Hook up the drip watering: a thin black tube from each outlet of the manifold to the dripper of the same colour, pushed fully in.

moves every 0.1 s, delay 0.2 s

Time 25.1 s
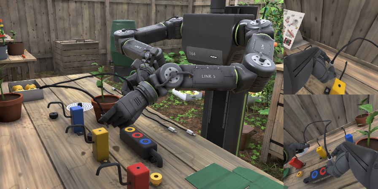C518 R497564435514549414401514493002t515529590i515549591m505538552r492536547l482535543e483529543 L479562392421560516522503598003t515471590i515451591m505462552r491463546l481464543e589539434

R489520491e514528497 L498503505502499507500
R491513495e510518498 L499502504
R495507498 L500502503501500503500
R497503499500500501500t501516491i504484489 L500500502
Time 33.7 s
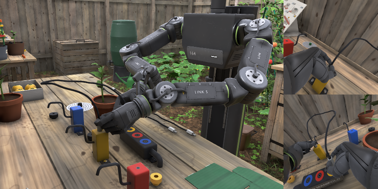C518 R492575429511548413401509493003t515528590i515549591m505538552r491537547l482535543e491546541 L473569401411541518520501598000t516469589i516456591m505464554r492467549l482466544e588552440

hold
Lr500499499l500499500
Lt502482489i504517487
L501505501t501490495i502508494m500500503r500500501l500500501
L501503501t499503501i499494499m500500506r500501503l501502504
L501500501t498510502i498487501m500501508r500501507
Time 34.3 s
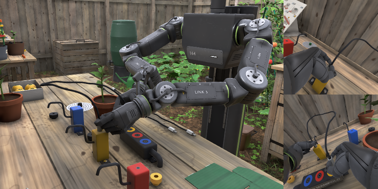C518 R492575429511548413401509493003t515528590i515549591m505538552r491537547l482535543e491546541 L473569401411541518520501598000t516469589i516456591m505463553r492465547l482465543e588552440

R501500498500500501500 L504497500t498511503i498486501l500501503
R504501494499500503500 L511493498t498511502i498486502m500501503
R507503491499500505500e512510490 L521488497t499504500i499496501m500500502l500500501
R508505491499500506500e515513490 L534484495t500500499r500500501l500500501e533495484
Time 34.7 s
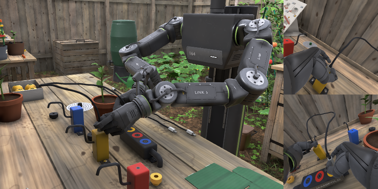C518 R492575429510548413401509493003t515528590i515549591m505538552r491537547l482535543e491546540 L474569401411542518520500598013t514479591i514443591m505464561r492466554l482467547e589552440

R507506493499500506500e514513492 L542482492i500502500l500500501
L545482491l500500501
L539485493t500499500l501501502
R500501501 L525490497i500501500
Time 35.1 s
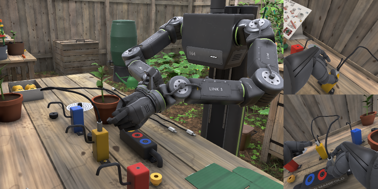C518 R494577425507548412400503493003t515528590i515549591m505538552r491537547l482535543e495549538 L485564399411541518520501598015t514480591i514441592m505464563r492466555l482467548e599551436

Ll500500501
hold
hold
hold
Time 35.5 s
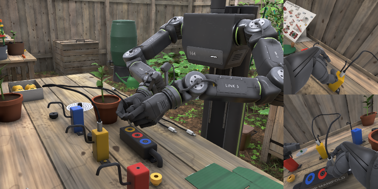C518 R494577425507547412400502493003t515528590i515549591m505538552r491537547l482535543e496550537 L493561397411541518520500598014t514479591i514442592m505464563r492466555l482467550e609549433

R500501502
R499503502
R499506502
R499506501
R500506501
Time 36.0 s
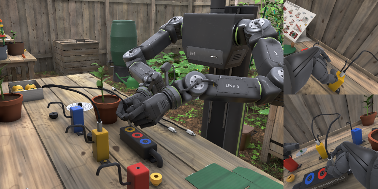C518 R494578425507547412400502493003t515528590i515549591m505538552r491537547l482535543e496551538 L493561397411541518520500598014t514479591i514442592m505464563r492466555l482467550e609549432

R501505501500500501500
R501505502499501504500t500509496
R501504501499501507500e507508498
R502504500t500511495i502490494e508510498
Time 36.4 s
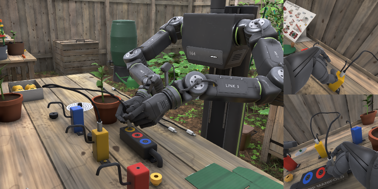C518 R494580425507547412400501493003t515528590i515549591m505538552r491537547l482535543e496552538 L493561397411541518520500598014t514479591i514442592m505464563r492466555l482467550e609549432

R503504499t500513494i503488493e508510498
R503503500t500515492i503486491e506508499
R503504502t501517491i504484489
R502503503t501518490i504483488
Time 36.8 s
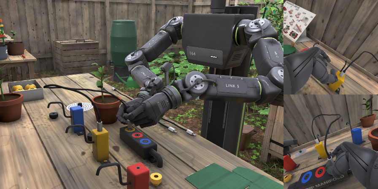C518 R494581425503547412400495494002t515528590i515549591m505538552r491537547l482535543e498554537 L493561398411541518520501598014t514479591i514442592m505464563r492466555l482467550e609550432

R500503503t501520489i504481486
R499502502
R499502501i504481485
Rt501519489
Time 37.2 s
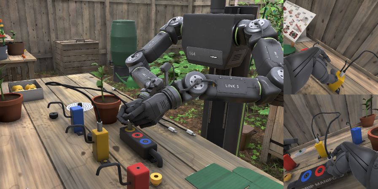C518 R494582425503547412400495494002t515529590i516549591m505538552r491537547l482535543e499556538 L493561397411541518520500598014t514479591i514442592m505464563r492466555l482467550e609550432

R500501500
hold
R501501501
hold
